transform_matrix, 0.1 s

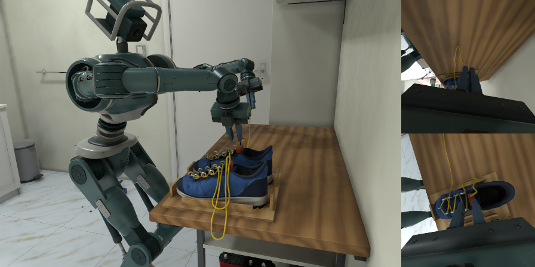R 518 -107 160, 2 43 -90, 100 -1 2, 18. L 462 310 180, 27 -50 -82, 95 -1 32, 4. Base. Camera 802 -1015 435, -39 88 -27, 92 40 -3
right matrix: 0.000 1.000 0.022 0.518 0.901 -0.010 0.433 -0.107 0.433 0.020 -0.901 0.160; gripper: 0.018
left matrix: 0.167 0.948 0.272 0.462 0.866 -0.009 -0.500 0.310 -0.472 0.319 -0.822 0.180; gripper: 0.004
base: 0.000 0.000 0.000

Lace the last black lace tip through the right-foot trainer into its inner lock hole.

right matrix: 0.015 0.997 0.079 0.498 0.930 -0.043 0.365 -0.100 0.367 0.068 -0.928 0.156
left matrix: 0.197 0.933 0.300 0.465 0.846 -0.008 -0.533 0.254 -0.495 0.359 -0.792 0.177; gripper: 0.000
